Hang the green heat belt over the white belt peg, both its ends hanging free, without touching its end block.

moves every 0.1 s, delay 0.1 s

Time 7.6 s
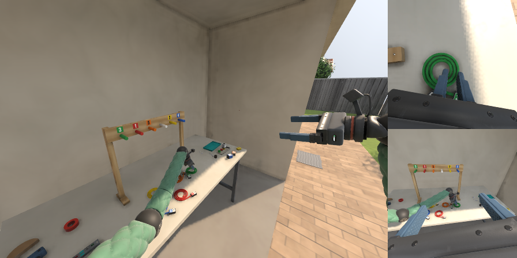C520 R576535357437522575570474566110e650637286 L495673486536588532552509415019e447642345

L505514502
L503511502501499500500
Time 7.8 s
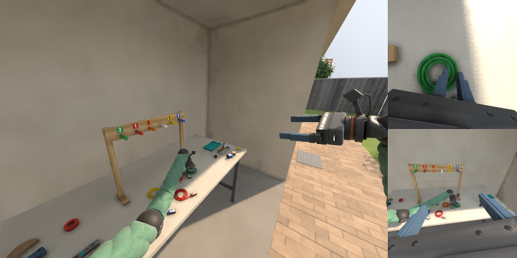C520 R576535357437522575570474566110e650637286 L497677486535588532553509416019e448641345

L503509501
L501505501
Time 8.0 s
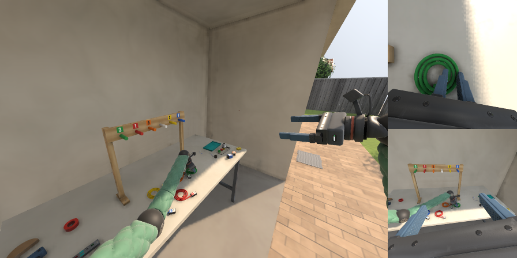C520 R576535357437522575570474566110e650637286 L498679487535588532554509416019e449641345

hold
hold
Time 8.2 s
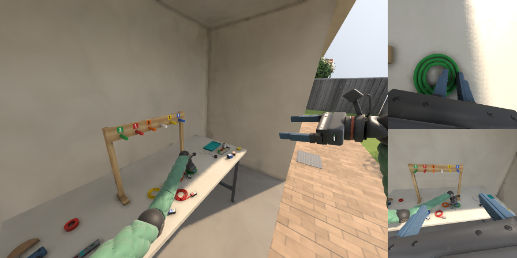C520 R576535357437522575570473566110e651637287 L498680488535588533554510416019e449640346

hold
L505503497
